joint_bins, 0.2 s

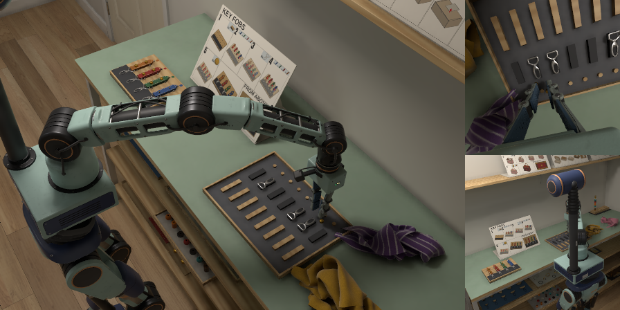R joints 38 68 8 44 -7 69 -33, 586 -392 904, -1 1 -100, 0 100 1, 21. Torso joints 404. Base. Camera -196 -1124 2211, 38 58 -72, 83 -55 0

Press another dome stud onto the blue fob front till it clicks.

130 137 128 111 128 136 124 39 128 128 128 128
